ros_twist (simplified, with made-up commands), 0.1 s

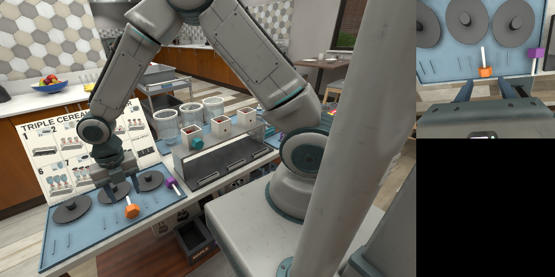R 334 396 100, -1 0 -100, 7 -100 0, 56. Base. Camera -144 337 502, 78 -37 -50, -46 -88 -7

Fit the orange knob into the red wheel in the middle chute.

twist: {linear: {x: -0.001, y: 0.000, z: -0.081}, angular: {x: 0.00, y: 0.00, z: 0.00}}
gripper: {position: 0.056}
cmd_vel: {linear: {x: 0.000, y: 0.000}, angular: {z: 0.00}}
